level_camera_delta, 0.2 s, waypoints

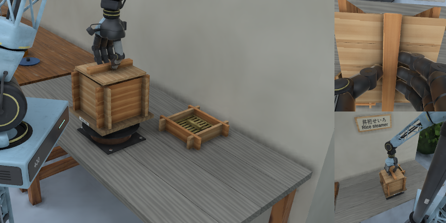R -185 523 1377, -3 100 3, -66 -4 75, 20, tips 0 -24 175, 30 20 178, 0 20 178, -30 20 178. Base. Camera 847, 3 46 89, 100 -6 0

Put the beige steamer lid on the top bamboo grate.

R500506500500500500485t500520492i500489497m500489496r500489496 B500500500
